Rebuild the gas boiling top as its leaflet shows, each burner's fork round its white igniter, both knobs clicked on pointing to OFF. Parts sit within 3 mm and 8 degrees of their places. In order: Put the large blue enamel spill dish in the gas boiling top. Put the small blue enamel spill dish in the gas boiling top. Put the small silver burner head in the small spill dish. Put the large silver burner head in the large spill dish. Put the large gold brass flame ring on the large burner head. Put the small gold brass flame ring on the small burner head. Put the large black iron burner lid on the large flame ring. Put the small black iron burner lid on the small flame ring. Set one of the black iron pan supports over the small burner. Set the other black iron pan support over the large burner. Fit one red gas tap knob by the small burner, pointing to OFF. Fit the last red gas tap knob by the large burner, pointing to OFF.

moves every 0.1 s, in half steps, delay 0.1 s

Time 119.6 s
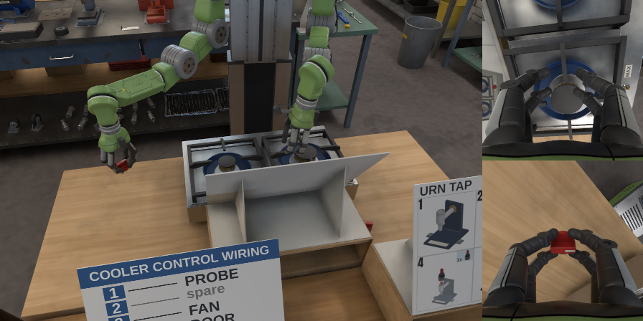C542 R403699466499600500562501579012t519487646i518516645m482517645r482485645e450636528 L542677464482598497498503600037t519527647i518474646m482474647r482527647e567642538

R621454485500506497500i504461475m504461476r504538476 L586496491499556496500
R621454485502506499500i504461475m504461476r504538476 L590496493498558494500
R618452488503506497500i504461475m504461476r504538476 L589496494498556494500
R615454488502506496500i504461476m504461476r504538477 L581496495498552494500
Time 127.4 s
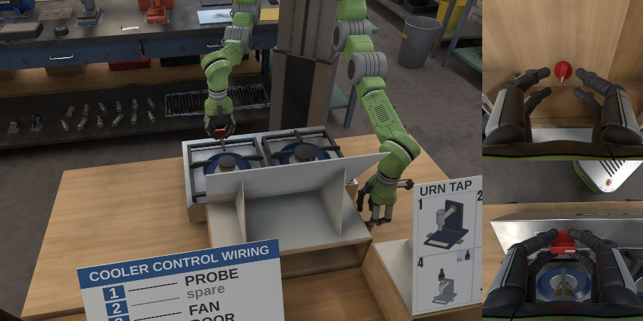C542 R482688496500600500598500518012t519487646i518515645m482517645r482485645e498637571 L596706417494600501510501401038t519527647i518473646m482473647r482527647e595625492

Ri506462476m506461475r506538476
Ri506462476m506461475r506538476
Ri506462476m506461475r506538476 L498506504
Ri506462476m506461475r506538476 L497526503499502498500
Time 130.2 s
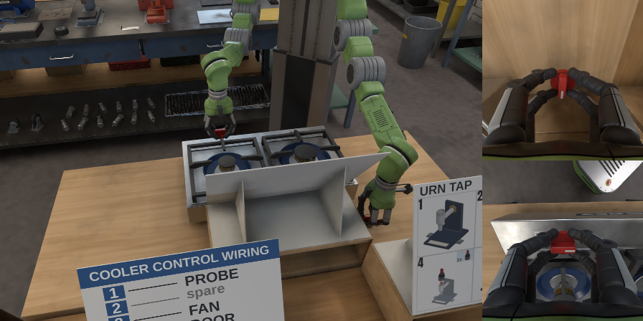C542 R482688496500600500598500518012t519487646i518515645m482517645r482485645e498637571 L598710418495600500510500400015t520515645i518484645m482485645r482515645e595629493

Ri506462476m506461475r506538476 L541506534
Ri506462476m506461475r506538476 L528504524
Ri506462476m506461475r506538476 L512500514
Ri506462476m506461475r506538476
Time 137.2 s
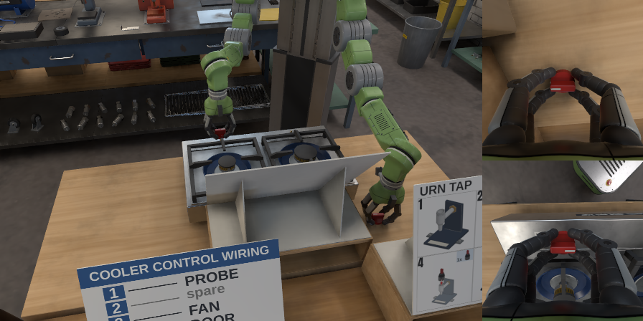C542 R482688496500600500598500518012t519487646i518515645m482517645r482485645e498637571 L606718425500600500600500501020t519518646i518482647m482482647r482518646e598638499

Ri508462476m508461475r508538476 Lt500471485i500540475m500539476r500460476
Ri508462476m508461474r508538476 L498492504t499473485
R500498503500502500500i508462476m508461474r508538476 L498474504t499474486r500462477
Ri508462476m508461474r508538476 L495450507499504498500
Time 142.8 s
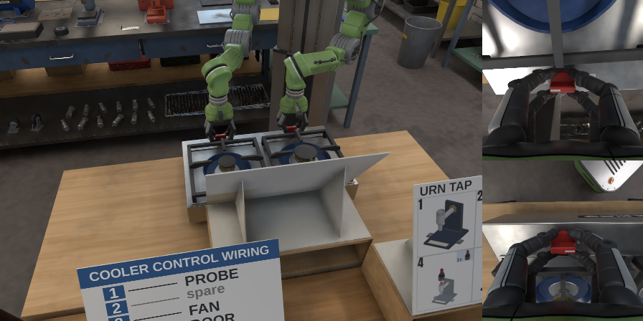C542 R482694496500600498598500518012t518486646i518515645m482517645r482485645e498639572 L546694507501600500400501491013t519514645i518484645m482485645r482515645e597642562

R500526503i508463477m508461475r508538476 L501524502i503538478m503537478r503464479
Rt500527485i500463478m500463478r500538477
R501514502 L500512503
R501504502 L500502503
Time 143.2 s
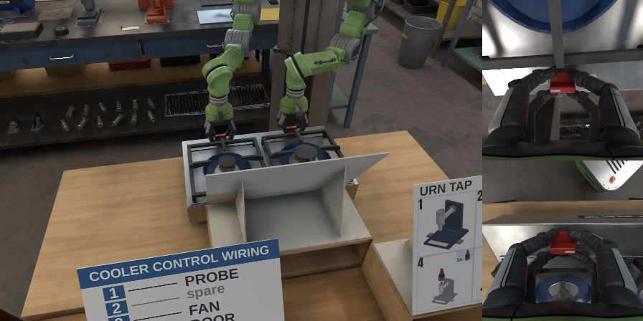C542 R482695496500600497598501518012t519487645i518515645m482516645r482485645e498640572 L546695507501600500400501491013t520514644i518484645m482485645r482515644e597642562

R501496502 L500496503
R501490502 L500490503
R501488502 L500488503t499475487i500538477m500538477r500463478
hold
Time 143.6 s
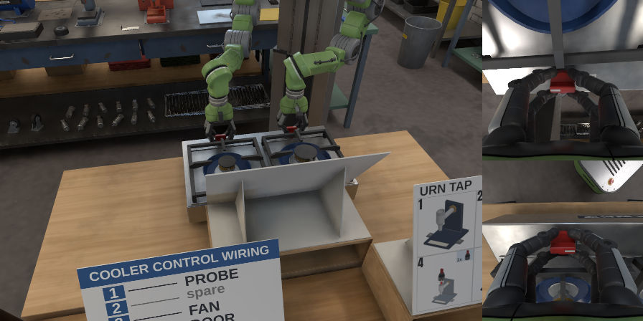C542 R482695496500600499598500518011t520487645i518515645m482516645r482485645e498640572 L546694507502600501400502491013t520514645i518484645m482485645r482515645e597642563

hold
Rt498521489i500468483m500469484r500531483 Lt499480490i500532483m500532482r500469483
Rt499508496i500487495m500487495r500513495 Lt499492497i500513495m500513495r500487495
Rt500499500i500501500m500500501r500500501 Lt500501500i500500501m500499500r500500501
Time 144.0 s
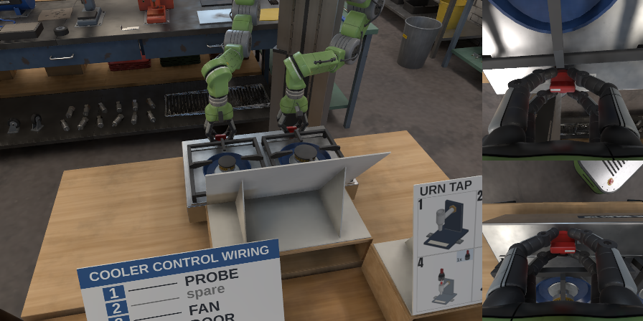C542 R482694496500600499598500519012t520487645i518516645m482517645r482485645e498640572 L546694507501600501400501491014t520514645i518484646m482485646r482516645e598642563

Rt500499500m500501500r500499500 Lt500501500i500499500m500499500r500501500
Rt500499499i500501499m500501499r500499499 Lt500501499i500499499m500499499r500501499
Rt500499500i500501500m500501499r500499499 Lt500502499i500499498m500499499r500501498
Rt500495500i500504500m500505500r500496500 Lt499505500i500497499m500496499r500505499
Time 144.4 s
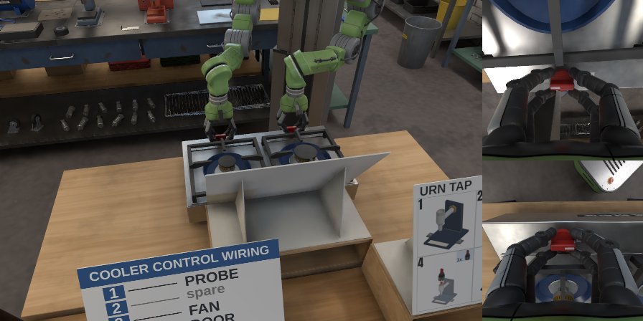C542 R482693495500600498598500518018t520484645i518518646m482518645r482482646e498639572 L546693507501600501400501491019t520516645i518481646m482482646r482517646e597641563

Rt499493501i500506501r500495501 Lt499506501i500495500m500494500r500506501
Rm500504501r500495501 Lt499505502i500495501m500495501
Rt499496501m500502501 Lt499504501r500503501
Rr500498500 Lt499502501
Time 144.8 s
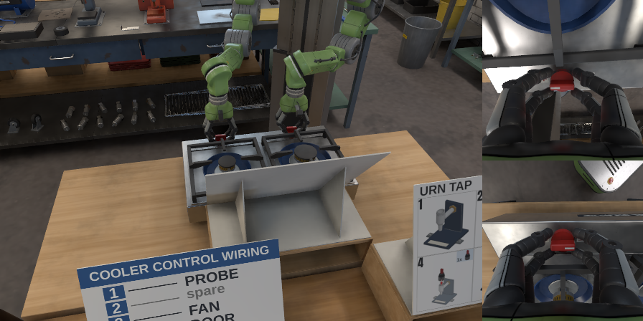C542 R482693495500600498598500518029t519478646i518523646m482523646r482477647e498639572 L546693507501600501400501491030t519522646i518477646m482477646r482523646e597641562

R500490503m500501500 L503490503m500499500
R498476504t499498500i500502500m500502500r500498500 L501476502t500503500i500497500m500497500r500503500
R500448503t499492500i500508500m500508500r500492500e498490494 L499452496495500504500t500508500i500492500m500492500r500509500e497494497
R501418502t499487500i500513500m500513500r500487500 L494428490490500506500t500513500i500487500m500487500r500514500
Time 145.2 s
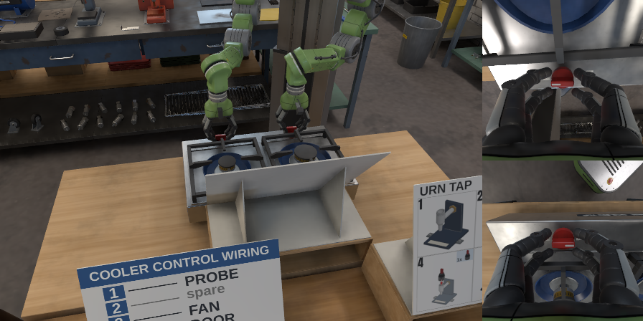C542 R482690496500600498598500518033t519475647i518525647m482525646r482475647e498638572 L546689507501600500400501491035t518525646i518475646m482475647r482525646e597640562

R501400502t500484500i500517500m500517500r500483500 L486408477482500510500t500517500i500483500m500483500r500517500
R501396502t500483500i500518500m500518500r500482500 L480398467473500515500t500518500i500482500m500481500r500518500
R501414502t500483500i500518500m500518500r500482500 L481398464472500516500t500516500i500483500m500483500r500517500e492498491
R501438502 L482404466473500515500e488500486
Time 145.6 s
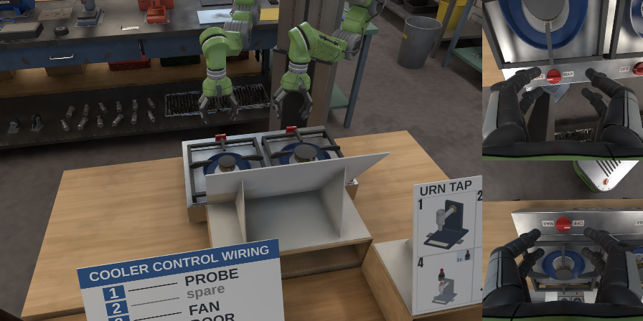C542 R482669496500600498598500518071t518456647i518543647m482543647r482457647e498630570 L542669500491598484401490492073t519545647i518456647m482456647r482544646e597637562

R500468500 L483426473479500512500t500505500e491498489
R498490501 L487452482485500510500e494498492
L494474490491500505500e497500497
L499490498i500499500m500499500e499498498
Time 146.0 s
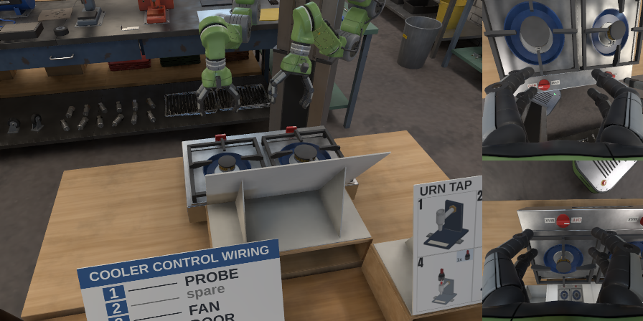C542 R482663495500600498598500518089t518447647i518553647m482553647r482447647e497624568 L539654494482594471402480494089t519553647i518448647m482448647r482552646e595637560

Le500500500
hold
hold
hold
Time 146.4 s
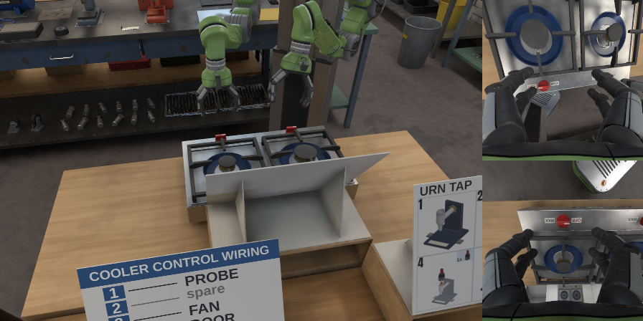C542 R482663496500600498598500518089t518447647i518553647m482553647r482447647e497624568 L539654494482594470402480494089t519553647i518447647m482447647r482552646e595637560

hold
hold
hold
hold
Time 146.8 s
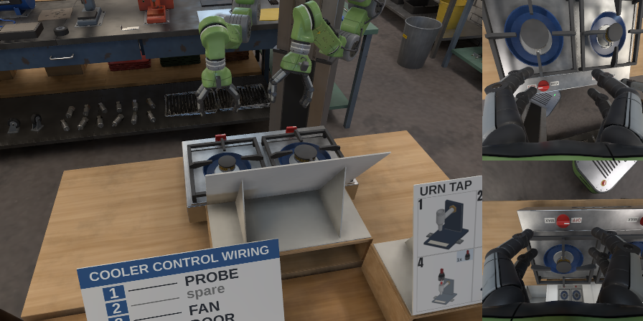C542 R482663496500600499598500518089t518447647i518553647m482553647r482447647e497624568 L539654494482594470402480494089t519553647i518447647m482447647r482552646e595637560

hold
hold
hold
hold
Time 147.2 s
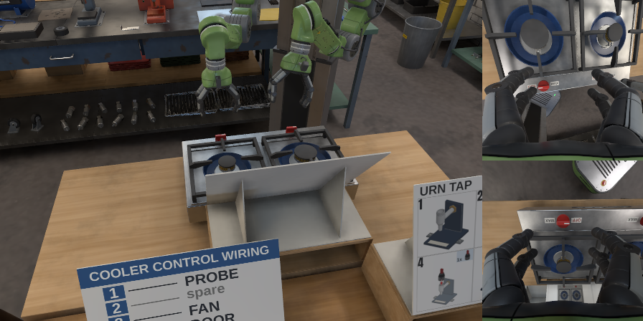C542 R482663496500600499598500518089t518447647i518553647m482553647r482447647e497624568 L539654494482594470402480494089t519553647i518447647m482447647r482552646e595637560

done
